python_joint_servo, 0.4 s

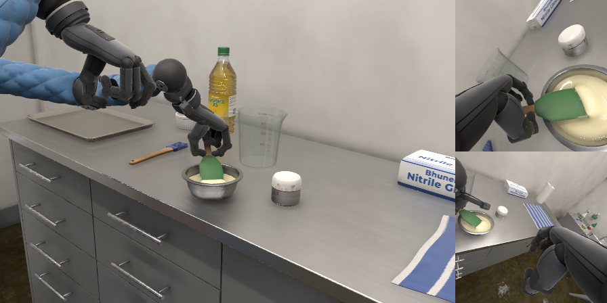R joints 105 33 -64 108 67 -110 72, 531 -151 238, 0 0 -100, 99 -14 0, 19, tips 17 22 108, 26 71 109, 6 44 75, -13 40 66. L joints 84 10 -61 65 30 -100 62, 685 131 58, -9 10 -99, -91 -42 4, 3, tips 17 -32 107, 25 -57 109, 6 -45 63, -14 -43 56. Torso joints 310. Camera 656 -827 400, 7 94 -32, 100 -7 3
right.servo_j([1.828, 0.584, -1.112, 1.887, 1.167, -1.912, 1.252])
right.gripper.move(0.019)
right.move_thumb(0.017, 0.022, 0.108)
right.move_index(0.026, 0.071, 0.109)
right.move_middle(0.006, 0.044, 0.075)
right.move_ring(-0.013, 0.040, 0.066)
left.servo_j([1.459, 0.173, -1.067, 1.140, 0.521, -1.742, 1.074])
left.gripper.move(0.003)
left.move_thumb(0.017, -0.032, 0.107)
left.move_index(0.025, -0.057, 0.109)
left.move_middle(0.006, -0.045, 0.063)
left.move_ring(-0.014, -0.043, 0.056)
torso.move(0.310)

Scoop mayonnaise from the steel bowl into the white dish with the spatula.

left.servo_j([1.378, 0.281, -0.916, 1.264, 0.617, -1.656, 1.116])
left.gripper.move(0.000)
left.move_thumb(0.018, -0.039, 0.104)
left.move_index(0.024, -0.050, 0.104)
left.move_ring(-0.013, -0.042, 0.056)
